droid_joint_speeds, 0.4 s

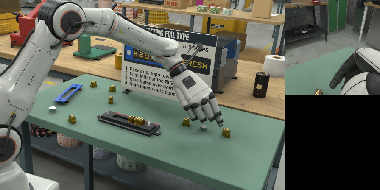R joints 29 29 85 -75 81 128, 556 -497 69, 30 -46 -84, -84 -53 -1, 22, tips 21 36 177, 21 97 178, 9 62 106, -14 57 94, -30 56 84. Torso joints 413. Base. Camera -505 -596 553, 88 31 -37, 35 -94 4

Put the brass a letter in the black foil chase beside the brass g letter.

[-0.01, 0.05, -0.05, -0.03, 0.06, 0.03, 0.84, 0.000, 0.000, 0.000, 0.000, 0.000, 0.000, 0.000, 0.000, 0.000, 0.000, 0.000, 0.000, 0.000, 0.000, 0.000, 0.000, 0.000, 0.000, 0.000]
